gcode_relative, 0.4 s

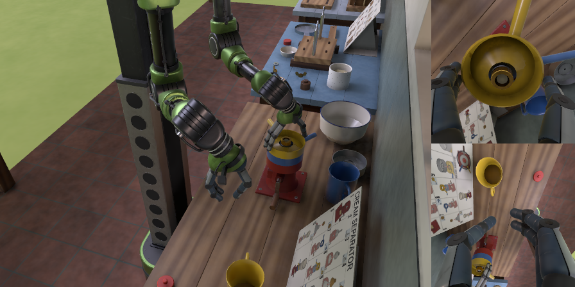R 321 -429 350, 1 0 -100, -97 -25 -1, 23, tips 0 -21 146, 12 20 147, -12 20 146. L 393 7 214, -2 2 -100, 73 69 0, 126, tips 0 78 144, 12 -76 145, -12 -76 145. Base. Camera 540 -1064 1041, -29 73 -62, 94 34 -3

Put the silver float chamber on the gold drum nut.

T1 G91 G1 X0.0 Y0.0 Z0.0 A0.0 B0.0 C0.0 S23.3
T2 G91 G1 X0.1 Y0.2 Z11.7
T2 M100 (middle) 0.0 -1.0 -0.4
